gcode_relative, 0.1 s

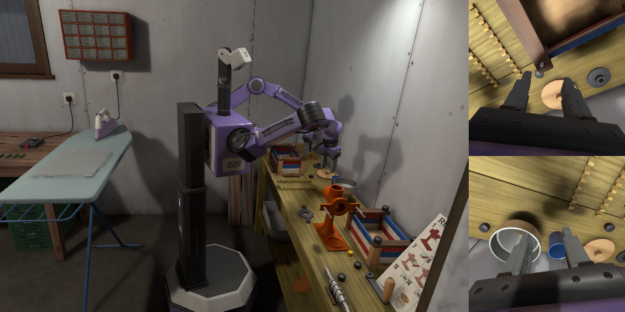R 519 -220 153, 10 3 -99, -21 98 1, 48. L 558 21 149, 0 0 -100, 80 60 0, 48. Base. Camera -418 -1344 760, 34 86 -38, 94 -35 4

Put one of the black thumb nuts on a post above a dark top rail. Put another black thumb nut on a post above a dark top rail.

T1 G91 G1 X4.3 Y-23.9 Z0.0 A0.2 B-0.6 C2.4 S48.4
T2 G91 G1 X2.7 Y-5.9 Z-19.4 A0.0 B-0.1 C0.5 S48.3
